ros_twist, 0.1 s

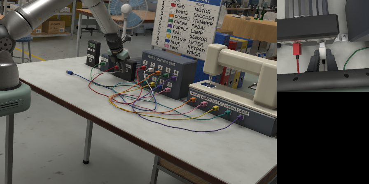R 757 19 869, 50 0 -87, 0 -100 0, 15. Base. Camera -619 -1156 1364, 75 57 -32, 64 -76 14

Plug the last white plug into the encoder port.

twist: {linear: {x: 0.047, y: 0.000, z: 0.000}, angular: {x: 0.00, y: 0.00, z: 0.00}}
gripper: {position: 0.000}
cmd_vel: {linear: {x: 0.000, y: 0.000}, angular: {z: 0.00}}
